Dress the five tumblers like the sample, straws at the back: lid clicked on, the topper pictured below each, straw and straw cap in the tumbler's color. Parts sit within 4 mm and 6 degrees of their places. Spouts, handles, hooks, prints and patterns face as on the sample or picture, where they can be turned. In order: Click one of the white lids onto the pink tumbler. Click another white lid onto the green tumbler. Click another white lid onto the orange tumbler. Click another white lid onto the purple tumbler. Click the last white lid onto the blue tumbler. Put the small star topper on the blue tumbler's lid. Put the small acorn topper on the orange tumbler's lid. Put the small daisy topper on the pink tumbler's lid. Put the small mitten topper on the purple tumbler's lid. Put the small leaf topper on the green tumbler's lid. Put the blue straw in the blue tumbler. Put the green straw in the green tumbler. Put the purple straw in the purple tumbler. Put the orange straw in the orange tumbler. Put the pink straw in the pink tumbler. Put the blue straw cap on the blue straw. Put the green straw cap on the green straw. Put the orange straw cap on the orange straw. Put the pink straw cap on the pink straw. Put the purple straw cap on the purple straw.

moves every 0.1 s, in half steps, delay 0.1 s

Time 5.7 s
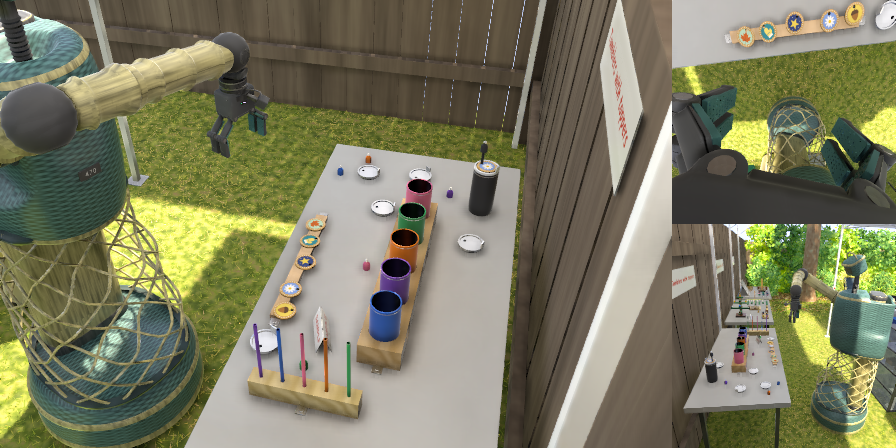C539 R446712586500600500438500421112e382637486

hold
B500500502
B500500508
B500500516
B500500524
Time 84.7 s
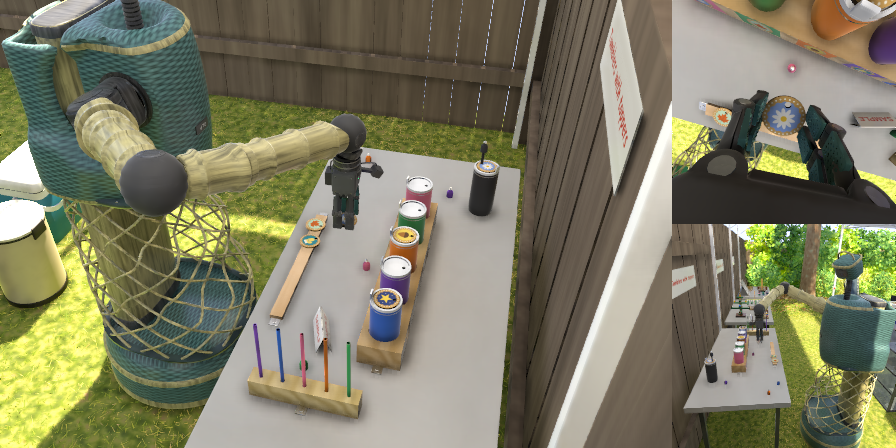C539 R512749565499600500479500402051e424668483

R588452567500504498500
R592464569500504498500
R594478569500504498500
R594488569500504498500
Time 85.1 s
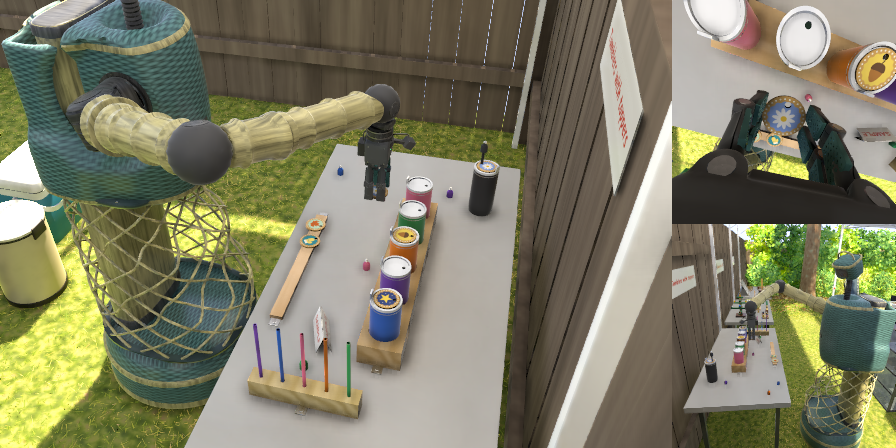C539 R531739580500600500476500403051e443662498

R594498569
R588506567500502498500
R574510557500504498500
R557510542
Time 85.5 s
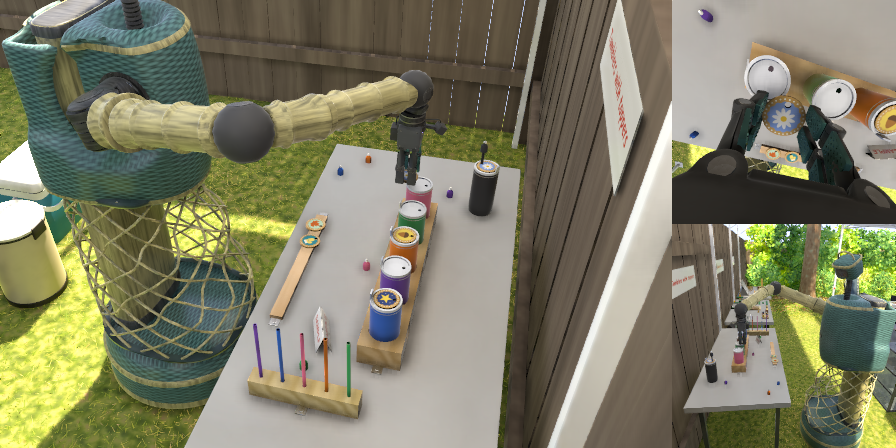C539 R551739595499600500474500403051e460662516

R537510525
R520512513
R508510504
R502504500
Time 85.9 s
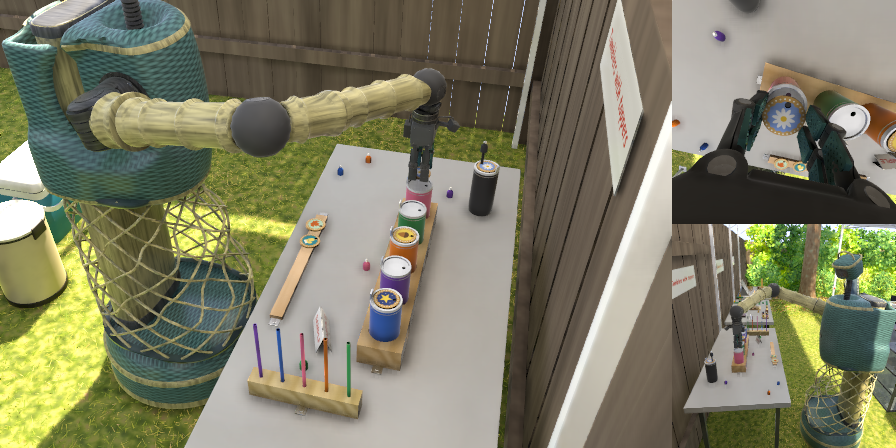C539 R558741601500600500473500404051e467664524

hold
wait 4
R500504500500502500500
R500512498
R500520498
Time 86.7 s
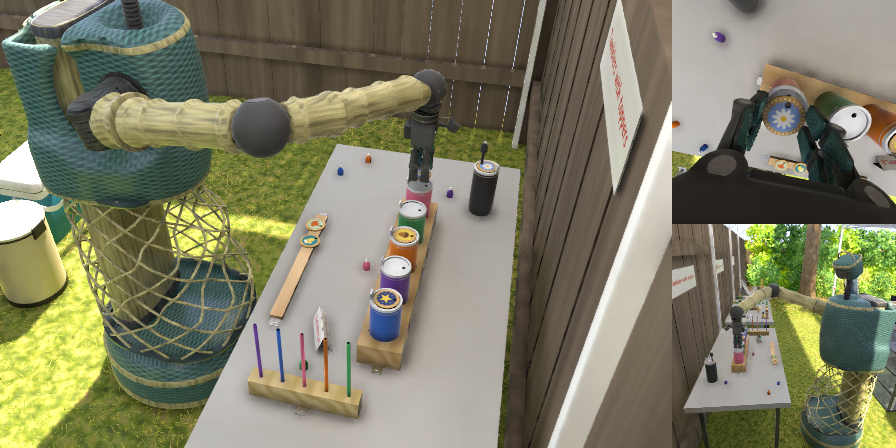C539 R558742601500600500473500404051e468665524

R500524498
R500524498
R498522500
R498514500
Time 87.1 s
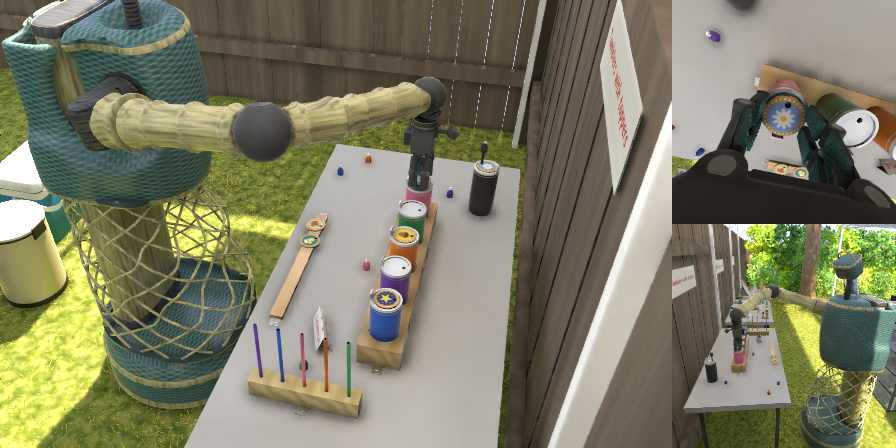C539 R558747600500600500472500404051e468667524

R500506500
hold
hold
R500500500500500500514
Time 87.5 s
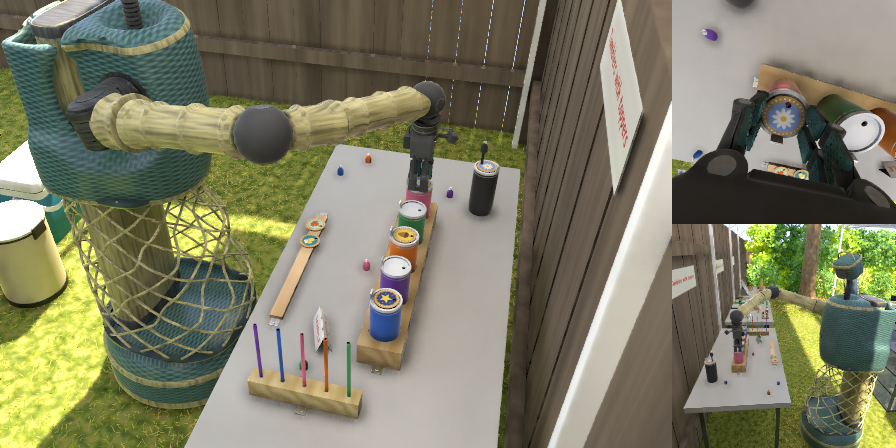C539 R558749600500600500472500404051e468668524

hold
hold
hold
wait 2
R500490502
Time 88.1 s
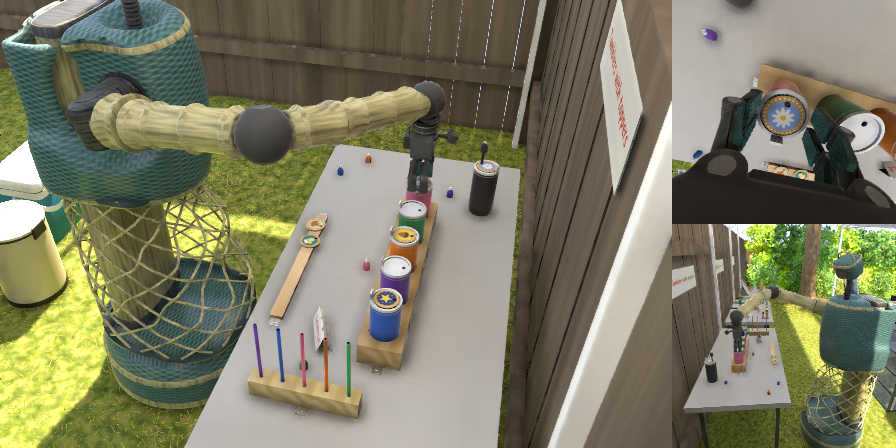C539 R558749600500600500472500404065e468668524

R498480502500502500500
R492468500500508500500
R482462495500516500500
R462462491500532500500e473474475
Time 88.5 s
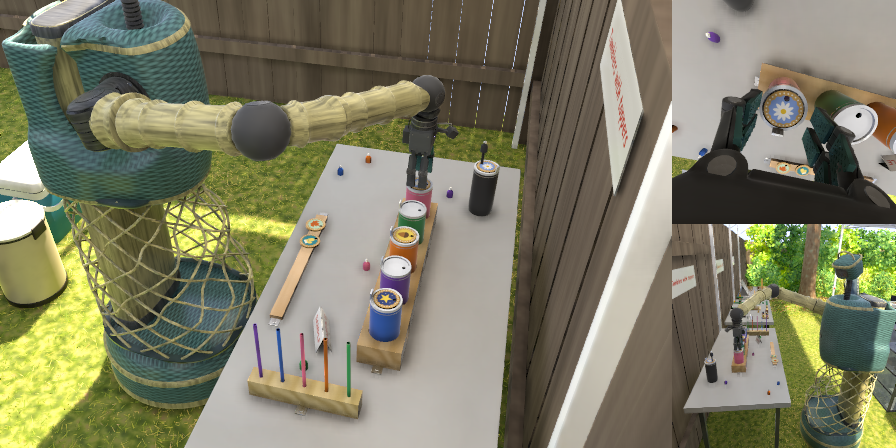C539 R557744600500600500468500405065e467666523

R440470488500548500500
R417486481500562500500
R399504479500574500500
R393524476500580502500
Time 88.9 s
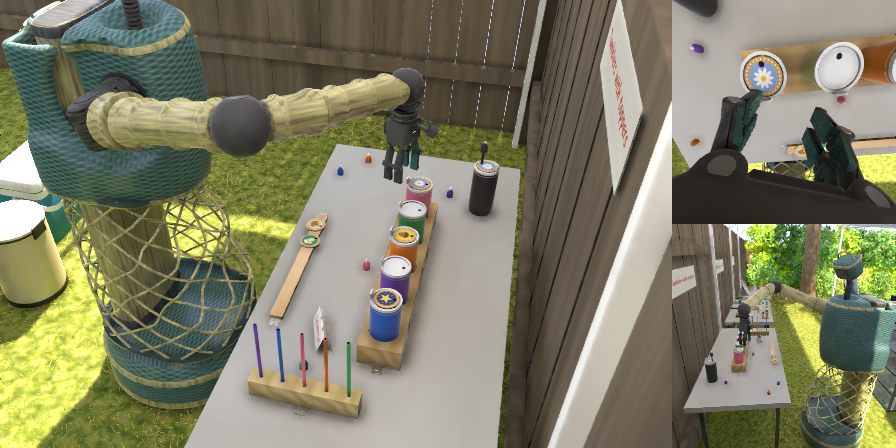C539 R542739596501600500434501425065e459659516

R393538476502582502500
R397552479502582502500
R401564479500582502500
R405570479500582502500e463504465
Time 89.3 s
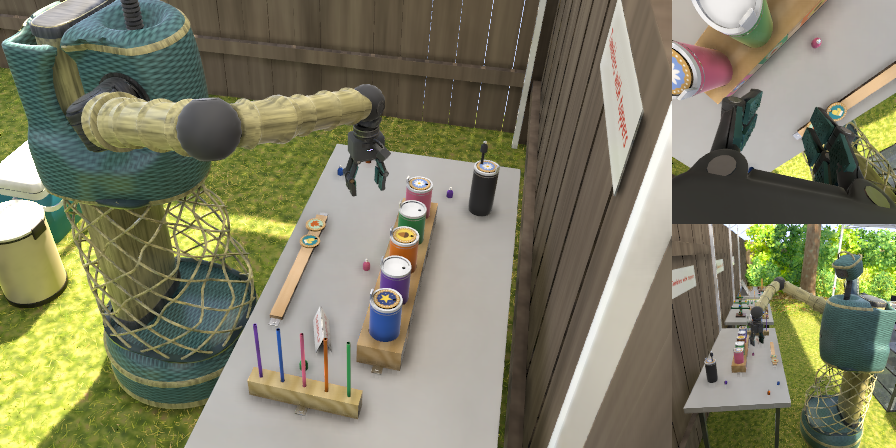C539 R520748591501600500403501478065e447654505

R407572479500582502500e465512465
R407576479502582502500
R411574481502580500500
R421566483500572500500
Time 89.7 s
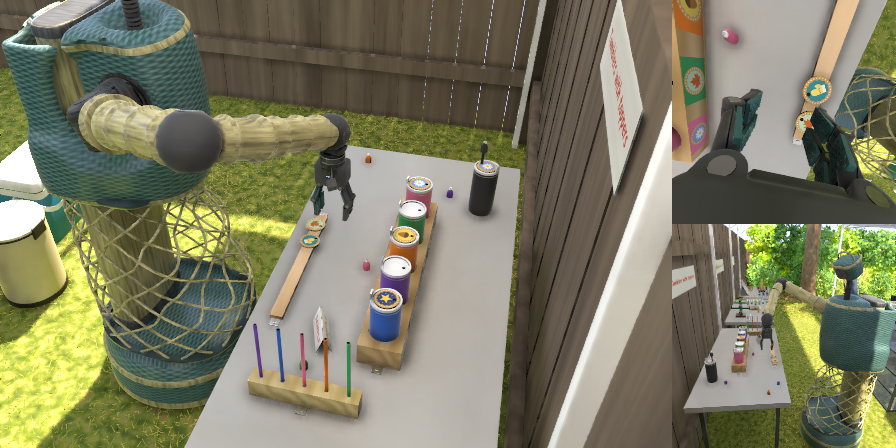C539 R499765587500600500408500539065e439656497

R434560486500562502500
R454548490500548502500
R472534495500532500500
R486518498500516500500
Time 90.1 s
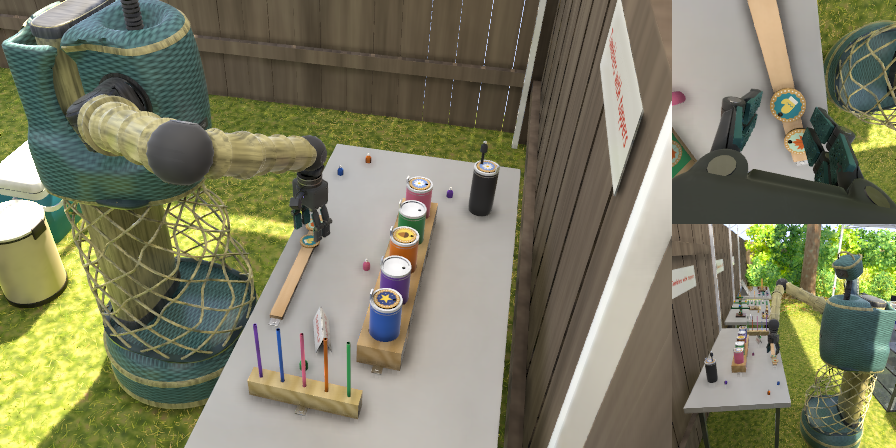C539 R486777584500600500432500574065e435659493

R496508500
hold
R500500500500500500500
R500498500
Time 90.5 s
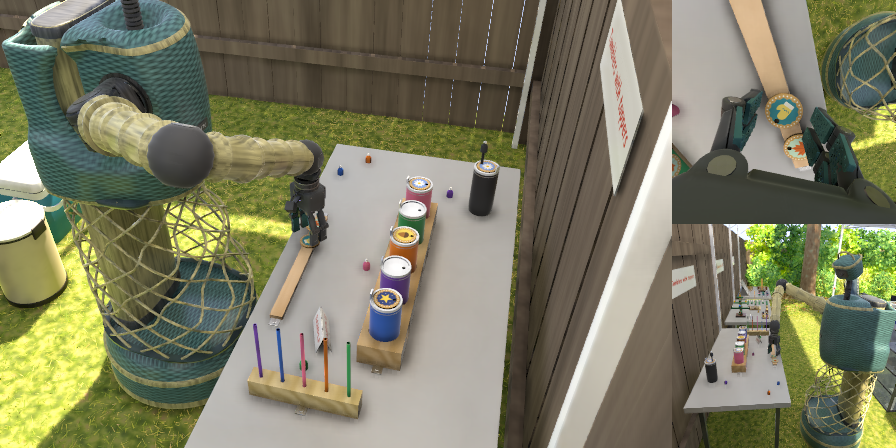C539 R485779584500600500436500576065e435660493

hold
hold
R502506502e504510498
R500512502
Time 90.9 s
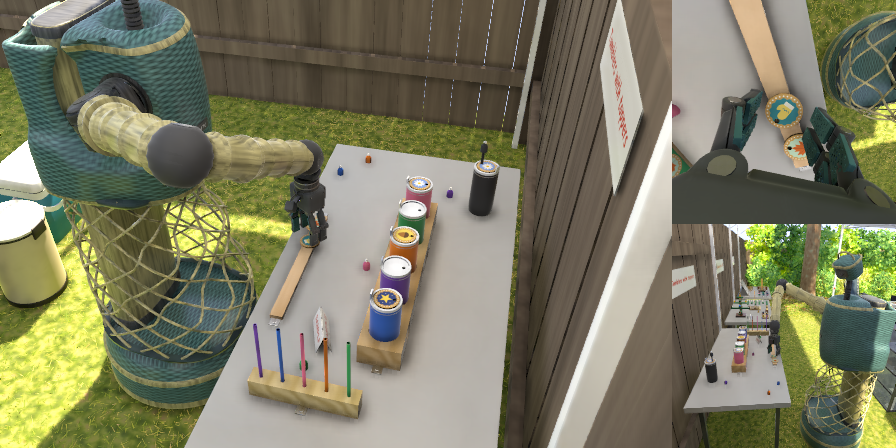C539 R485779584500600500436500577065e435660493

R500520502
R500524502
R502520502
R500514502
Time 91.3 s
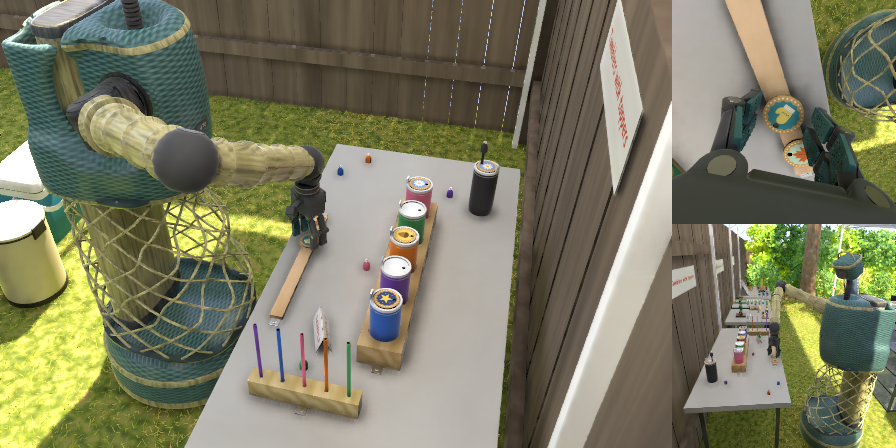C539 R485783584500600500436500576065e437663493

hold
R500502500
R500500500500500500482
hold
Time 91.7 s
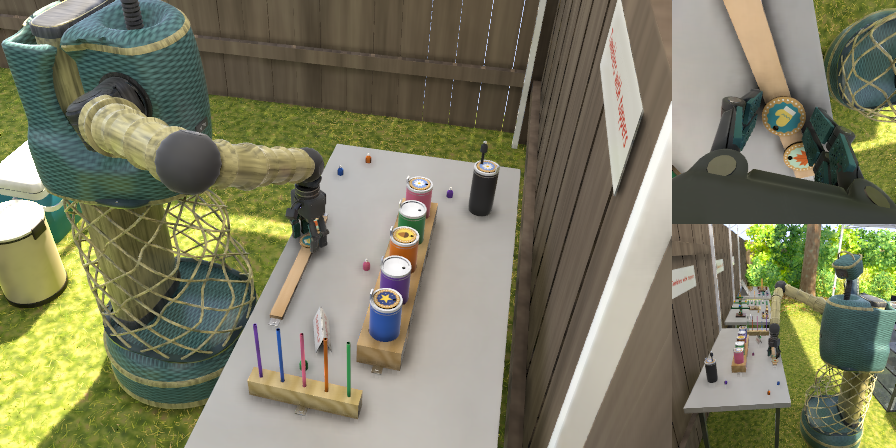C539 R485785584500600500436500576064e438664493

hold
hold
hold
R500500500500500500494
hold
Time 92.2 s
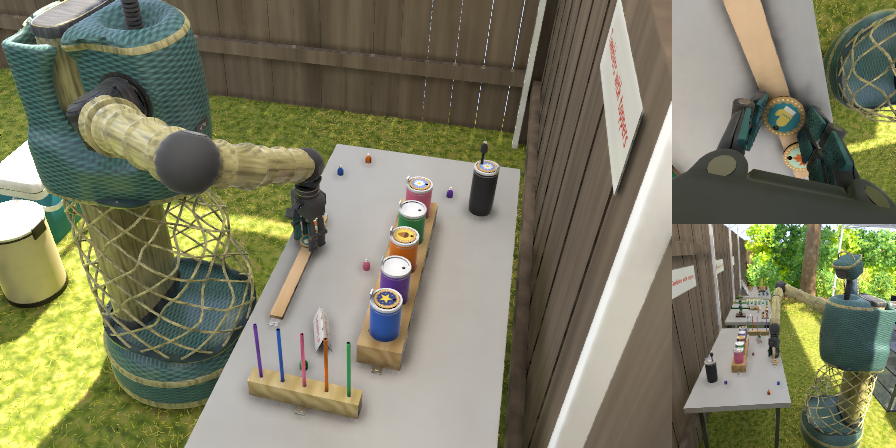C539 R485785584500600500436500576051e438664493

hold
R500490502
R502478500500502500500
R508462492500504500500
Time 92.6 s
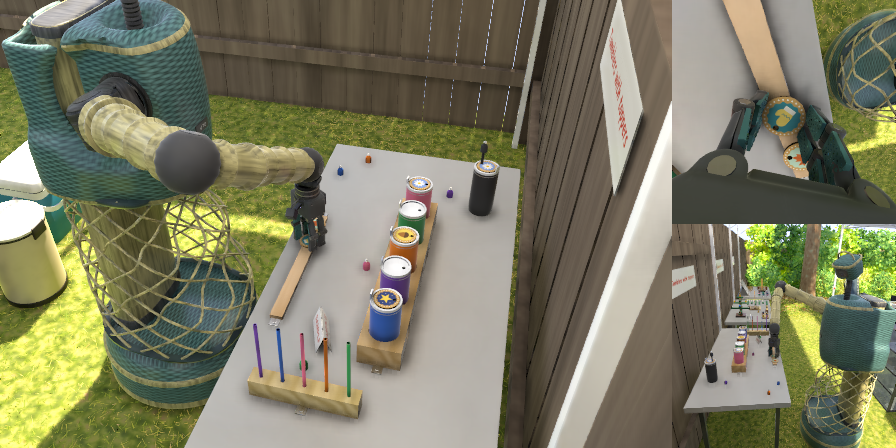C539 R485784584500600500436500576051e438664493

R517450481500506500500
R529436465500512500500
R540428449498516500500e455472482
R552424434498520502500e453478480
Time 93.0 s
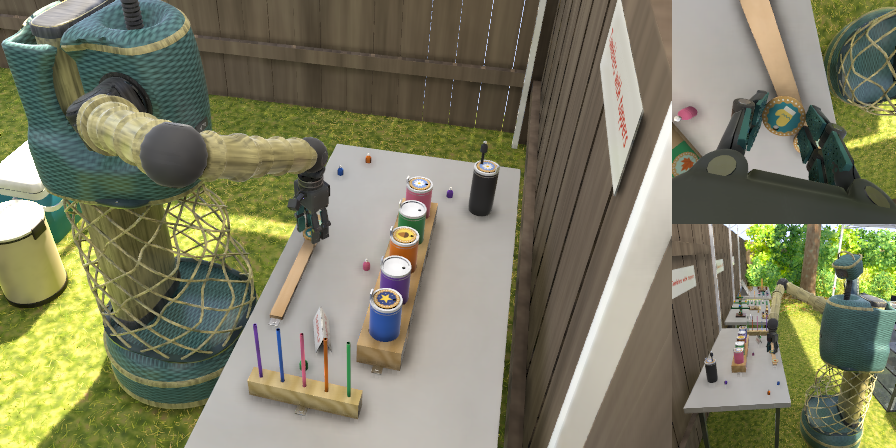C539 R489773580500600500440500580051e432658491

R563426426500522500500
R567426422500522500500
R565426420498524500500
R567428420498524500500
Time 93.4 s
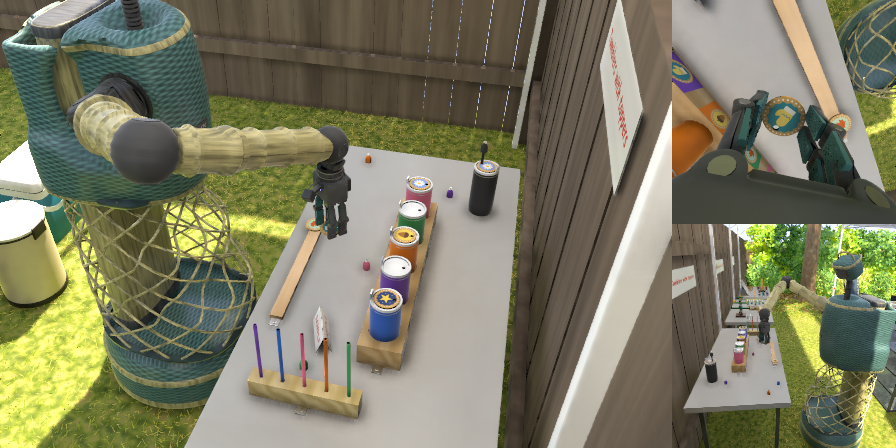C539 R502757564500600501453499588051e421653487

R567434418498522500500
R569444416498522500500
R573456412498522498500
R573474410498522498500
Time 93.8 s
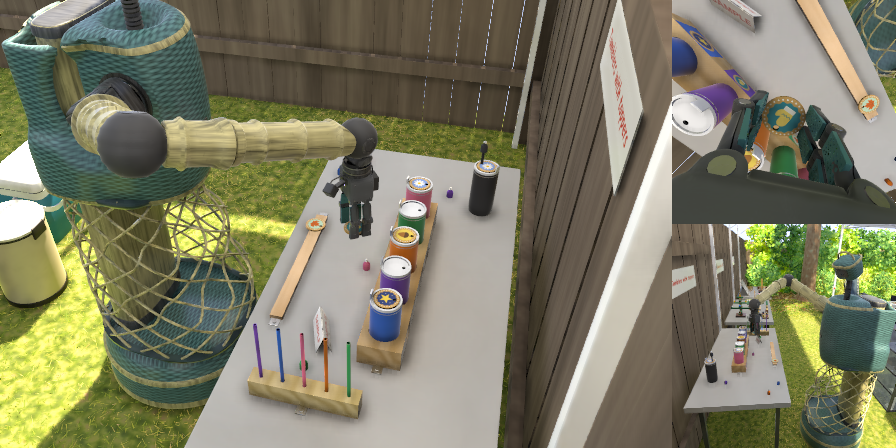C539 R516742545499600500470499595051e418650487

R573490412498522498500e520516503
R563504424498520500500
R552512440498516500500
R533514463498510498500
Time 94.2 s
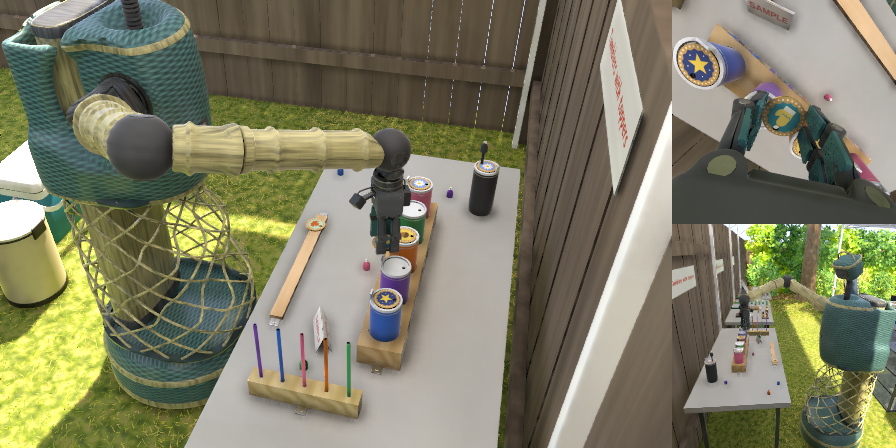C539 R532739526499600500486499599051e422653488

R517512481498506498500
R506510492
hold
hold
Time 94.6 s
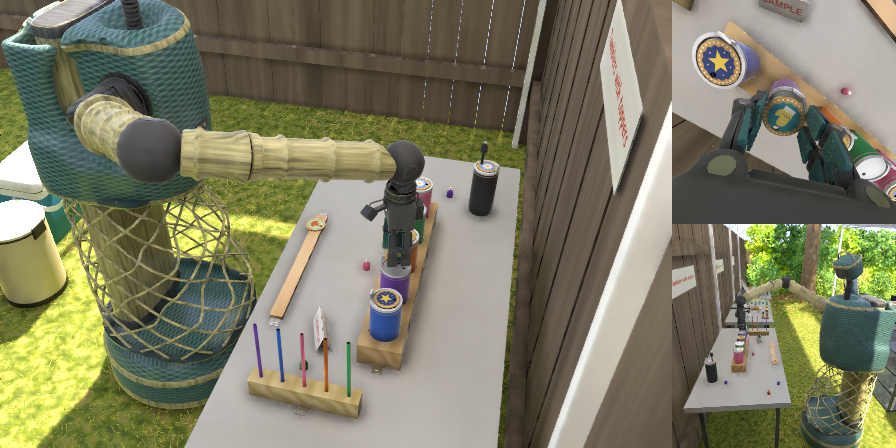C539 R536742520500600500491500600051e425655488

hold
R500500502
hold
hold
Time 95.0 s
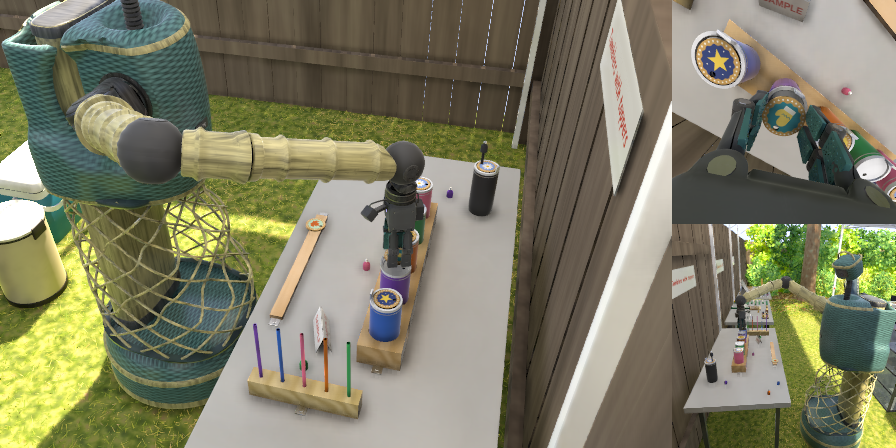C539 R537742520500600500491500600051e425655488

hold
R500504502
R500510504
R500520504
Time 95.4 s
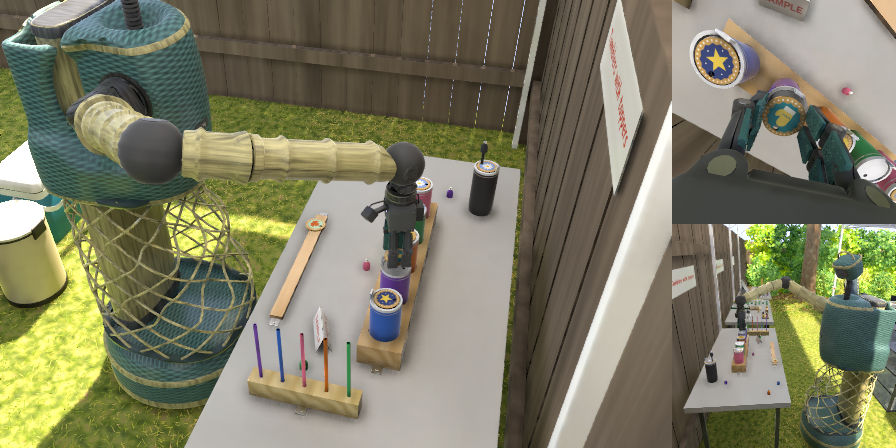C539 R537743521500600500491500600051e425655488

R500526502
R500526502
R500520502
R500514502
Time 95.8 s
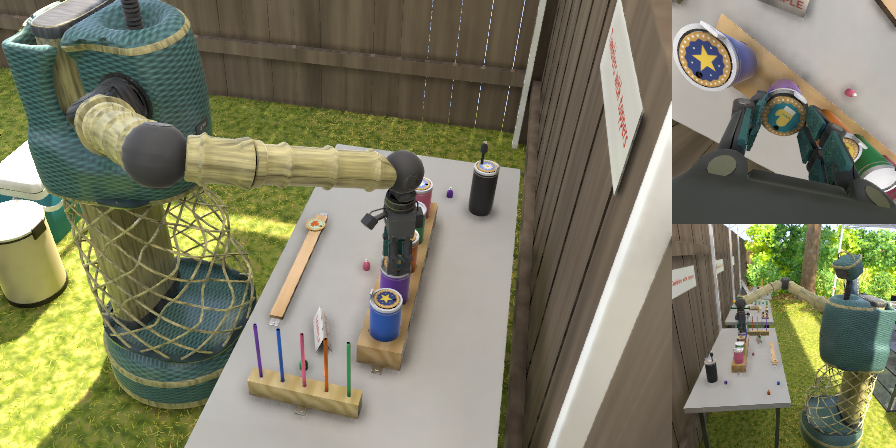C539 R537748521500600500491500600051e426657488

hold
R500504500
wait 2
R500500500500500500500
hold
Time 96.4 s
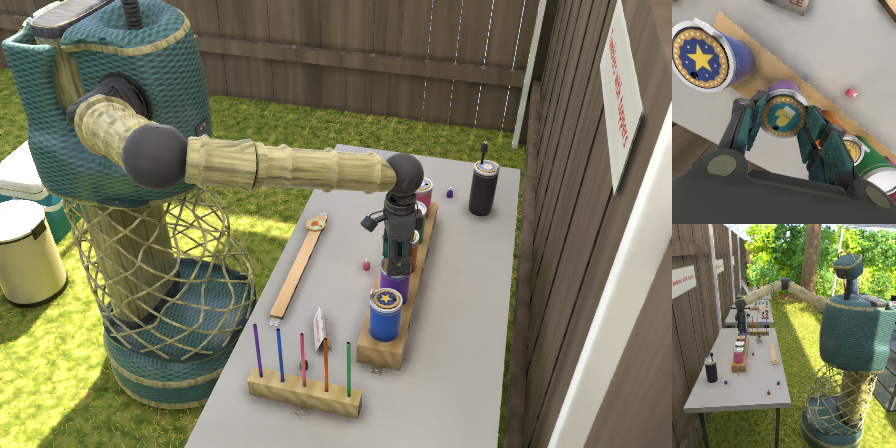C539 R537749521500600500491500600051e426657488

hold
R500500502
R500500502500500500514
hold
hold
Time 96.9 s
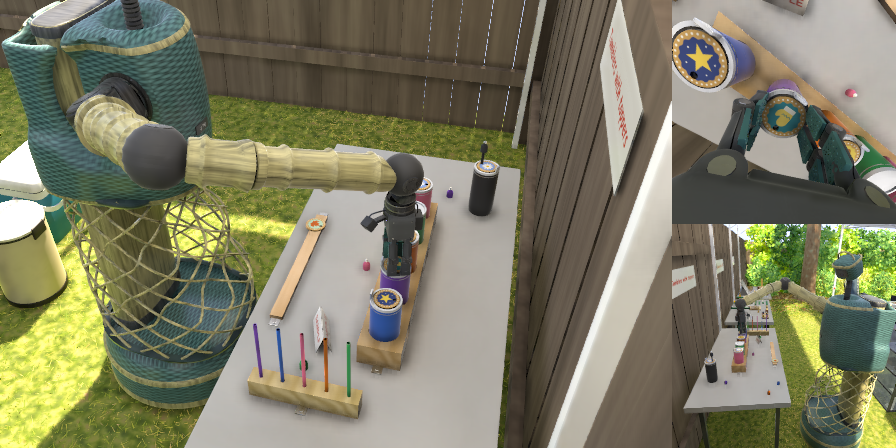C539 R537749521500600500491500600053e426657488

hold
hold
hold
R500492500
R498482500
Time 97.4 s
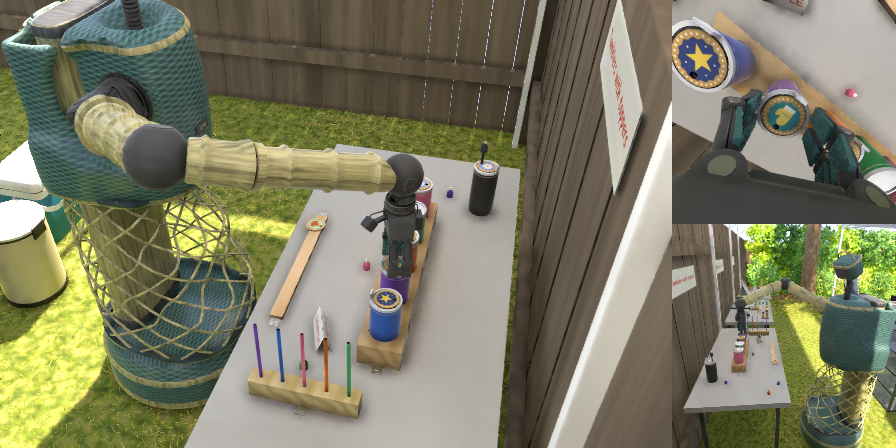C539 R537749521500600500491500600065e426658488

R496470508498494500500
R489462518498484500500
R479460537500468500500
R466464557500454500500
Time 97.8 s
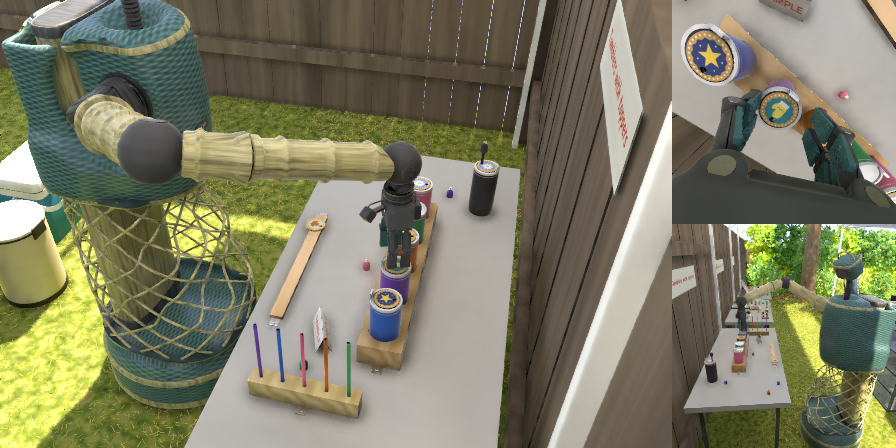C539 R535742524500600500482500598065e425655488

R453480576500440500500
R445496594500430502500
R440506604500424502500
R438514606500422502500
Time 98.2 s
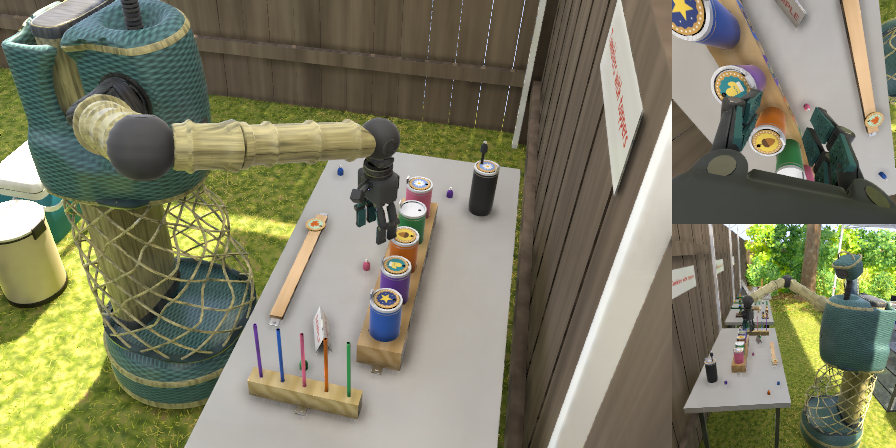C539 R524739541500600499439501579065e421652487

R438528604502420502500
R441540600502422502500
R443554596500422502500
R445564594502420502500e538532509
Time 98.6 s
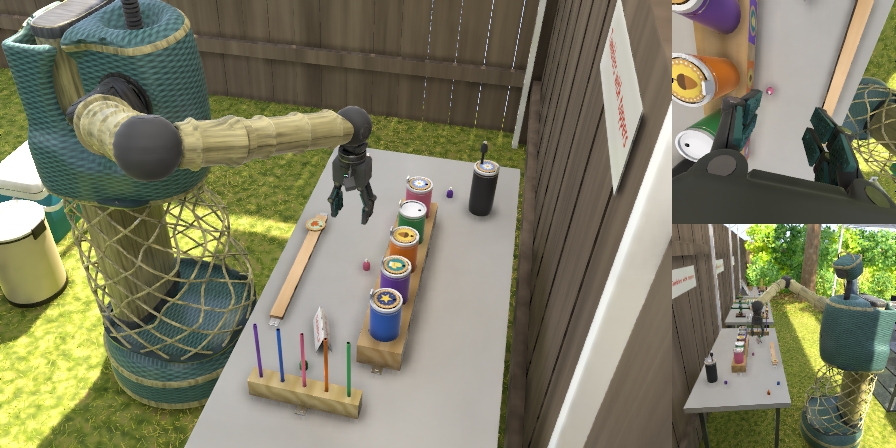C539 R511746563500600499405501531065e423653488

R447570592502422502500e542536509
R447572590502422500500e547532518
R447572588502422500500e553530526
R447570586500424502500e559534530
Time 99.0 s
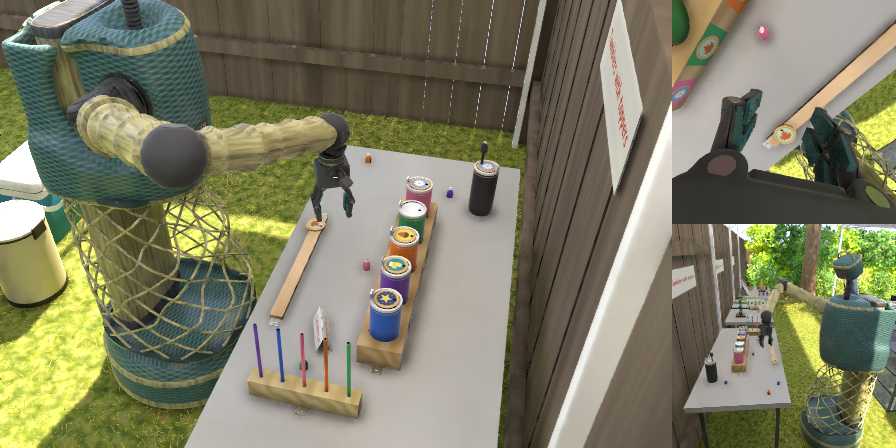C539 R500761583501600500404500471065e433659491

R453564576500432502500
R462558565502440500500
R472546545502456500500
R483532527500470500500
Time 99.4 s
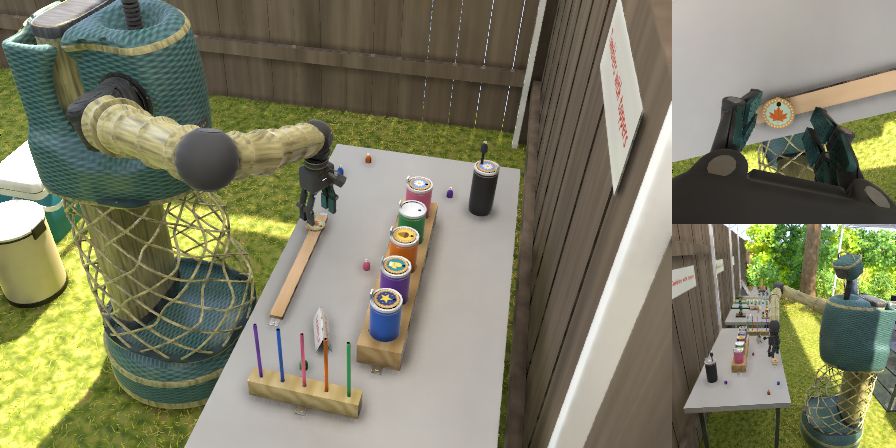C539 R490775599500600500429500429065e445666499

R494518514500484500500
R498510506
R500502500502500500500
R500500500
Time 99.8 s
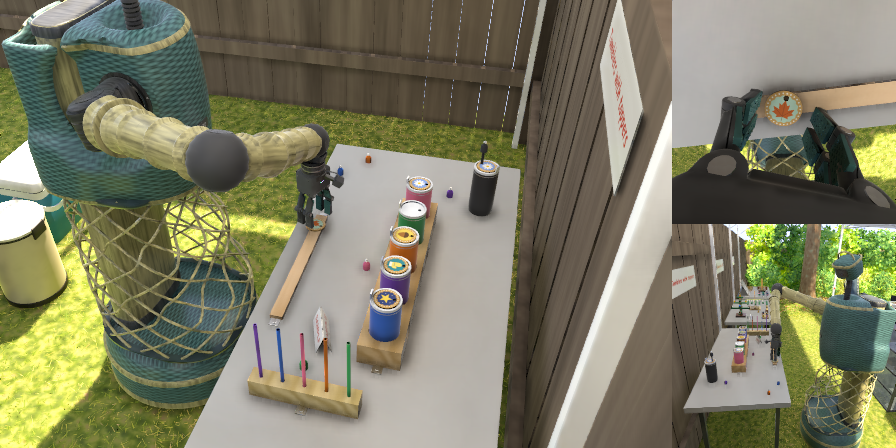C539 R489778602500600500437500422065e449668501

hold
hold
R500498500
hold
hold
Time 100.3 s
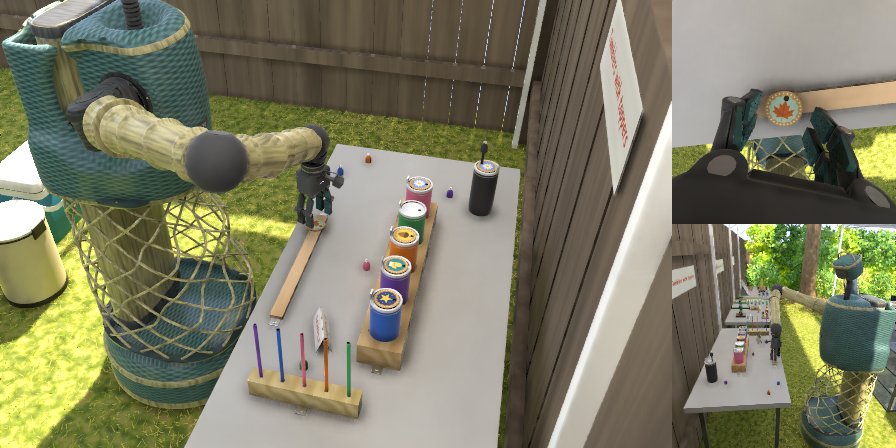C539 R489778602500600500437500422065e449669501

hold
R500506500
R500514500
R502522500
R502524500
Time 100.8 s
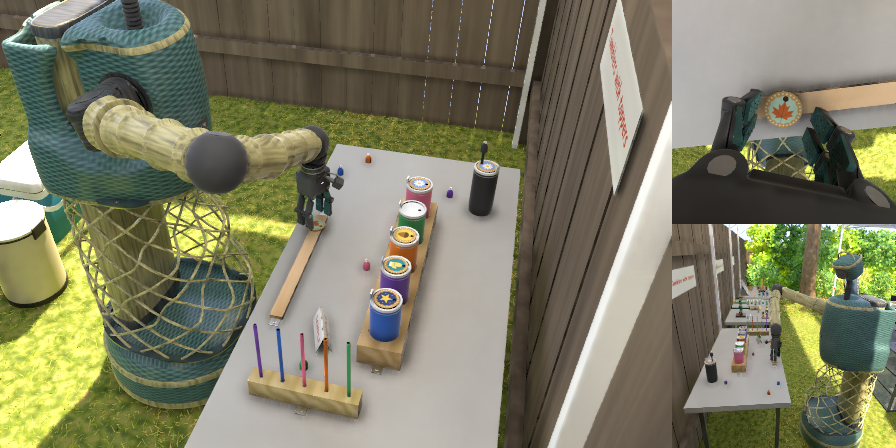C539 R489780601500600500437500422065e449669501

R500520500
R500514500
R500508500
hold
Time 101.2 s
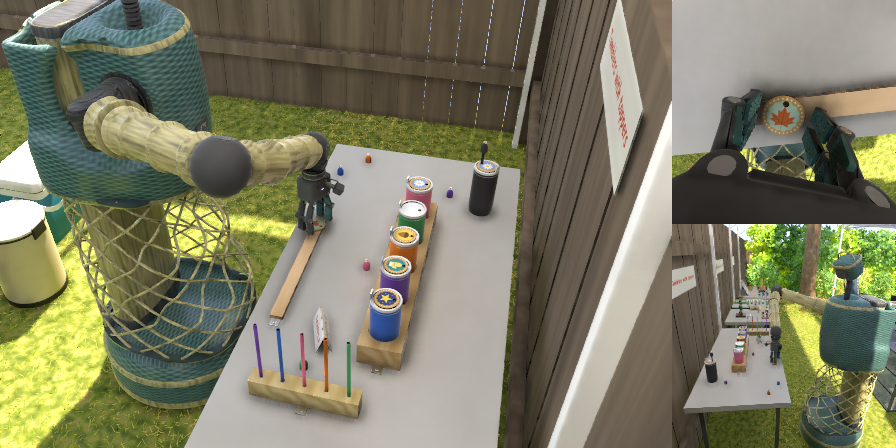C539 R489784601500600500437500422065e451672501

hold
R500498502500500500481
hold
R500500500
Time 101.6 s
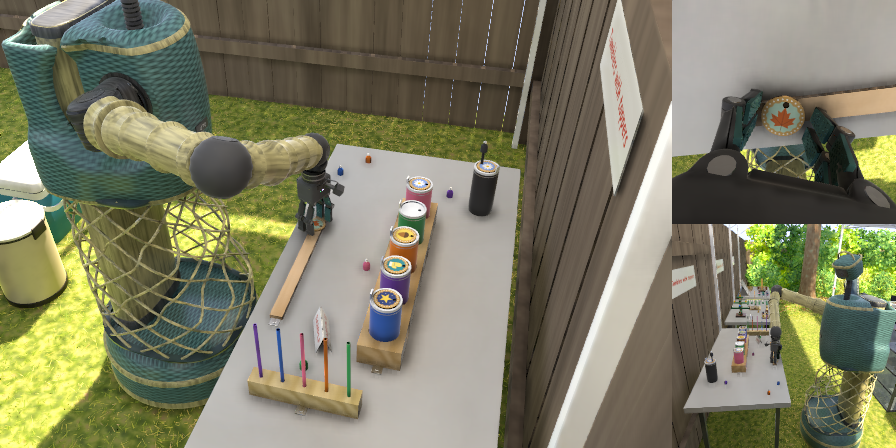C539 R489784602500600500437500422060e451672501

hold
hold
R500500500500500500494
hold
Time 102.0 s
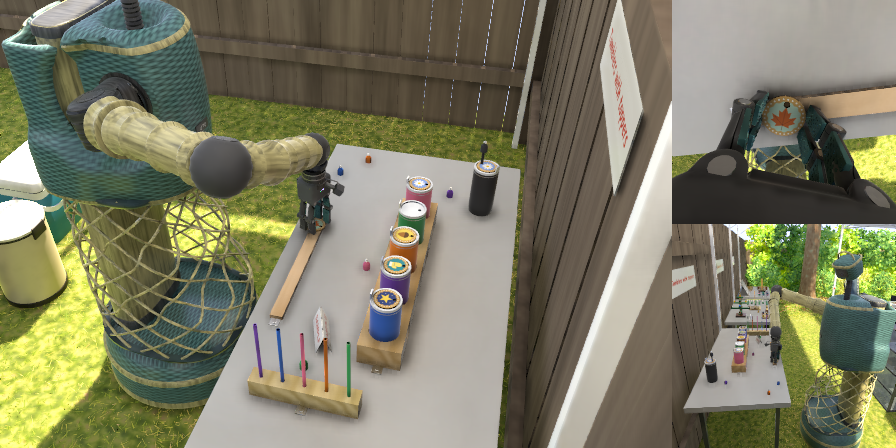C539 R489784601500600500437500422051e451672501

hold
R500490500e498502500
R502478500
R510460496500498500500
R522444491500494500500
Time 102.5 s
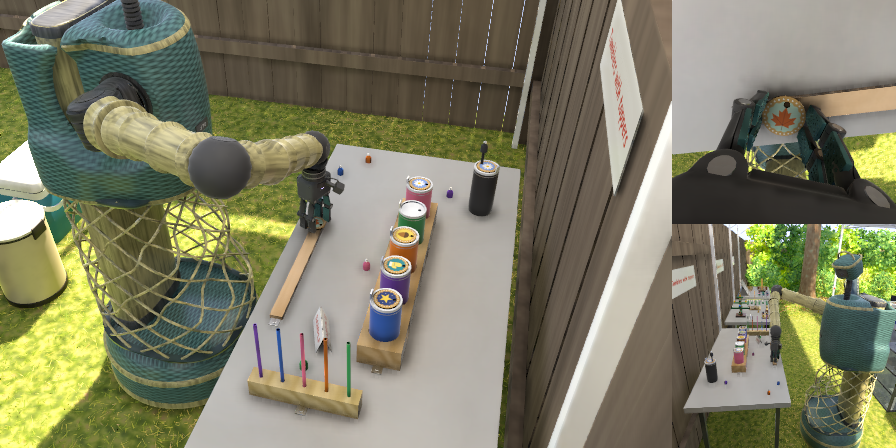C539 R489782601500600500437500422051e450671501

R541428483498492500500
R557418476498490500500
R573414468500488500500e478472493
R583414463500486500500
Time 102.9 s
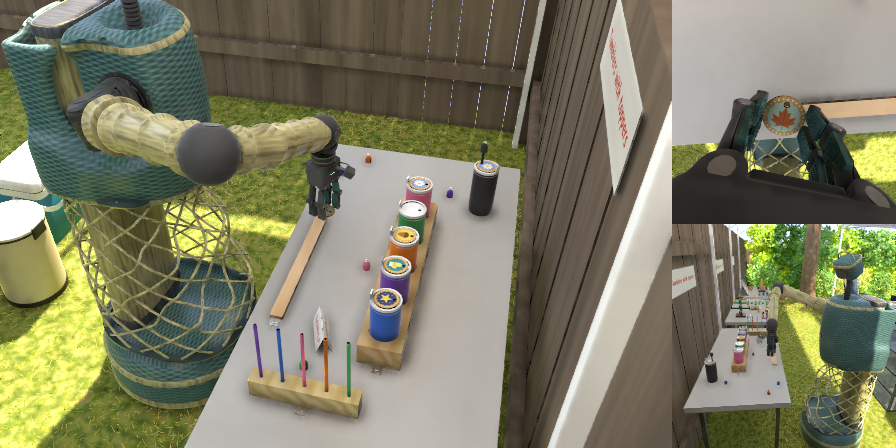C539 R497767598500600500442500419051e446663500

R589416461500486500500
R591418461498486500500
R593426461498484500500
R597440457500484498500
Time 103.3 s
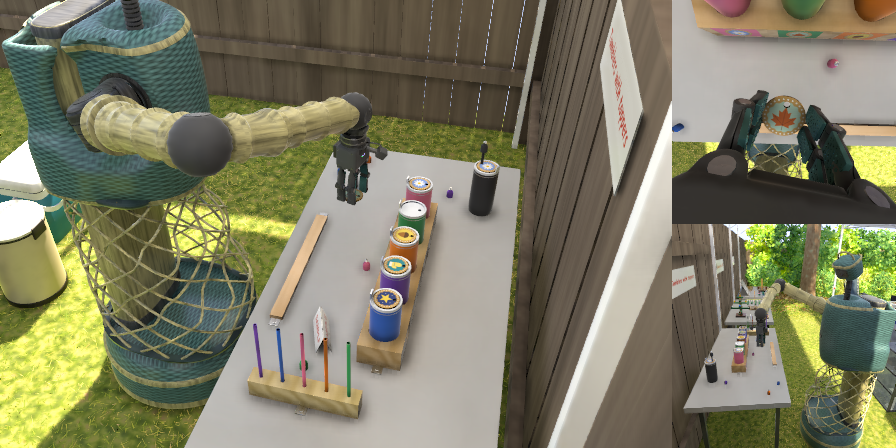C539 R516749589500600500451500413051e443658500

R604460453500486498500
R604480453498486498500
R591498461498488498500
R575508469498490498500
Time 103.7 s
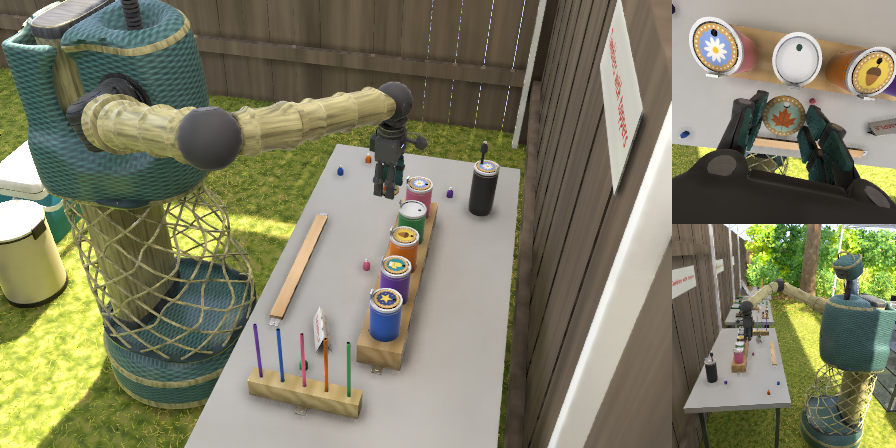C539 R539739579499600501461500408051e448658504

R551512478
R528514487500496498500
R512510496
R502506500
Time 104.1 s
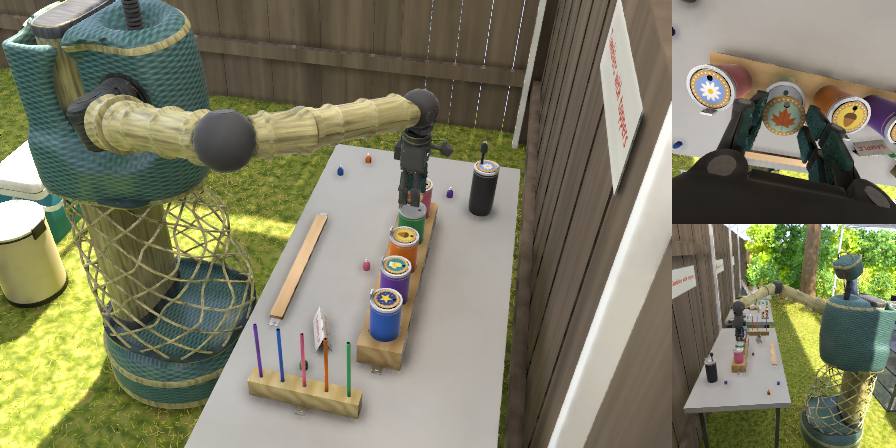C539 R551741573500600500466500406050e453662507

hold
hold
hold
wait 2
R500506502
